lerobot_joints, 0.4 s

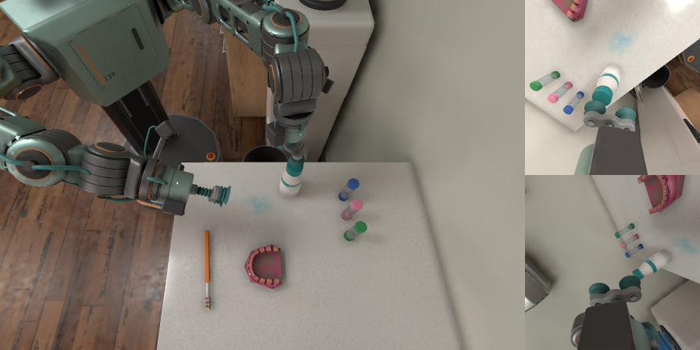R joints 143 21 26 95 -11 3 62, 709 -106 1113, 75 58 -32, -37 -3 -93, 40. L joints 121 -11 6 26 -22 -88 -71, 714 65 1068, 11 -3 -99, -96 27 -11, 40. Torso joints 546. Camera 869 -188 1559, -29 32 -90, 71 70 2
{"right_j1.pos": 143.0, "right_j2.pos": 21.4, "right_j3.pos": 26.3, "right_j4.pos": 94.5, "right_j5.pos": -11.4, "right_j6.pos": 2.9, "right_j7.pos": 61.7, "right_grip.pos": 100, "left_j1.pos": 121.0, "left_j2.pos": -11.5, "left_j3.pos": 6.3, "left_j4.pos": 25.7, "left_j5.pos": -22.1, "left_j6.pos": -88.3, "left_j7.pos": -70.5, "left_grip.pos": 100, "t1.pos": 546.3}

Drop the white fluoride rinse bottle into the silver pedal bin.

{"right_j1.pos": 142.9, "right_j2.pos": 21.4, "right_j3.pos": 26.3, "right_j4.pos": 94.4, "right_j5.pos": -11.5, "right_j6.pos": 2.8, "right_j7.pos": 61.6, "right_grip.pos": 100, "left_j1.pos": 117.7, "left_j2.pos": -11.9, "left_j3.pos": 6.4, "left_j4.pos": 23.4, "left_j5.pos": -20.2, "left_j6.pos": -91.1, "left_j7.pos": -71.9, "left_grip.pos": 0, "t1.pos": 546.4}
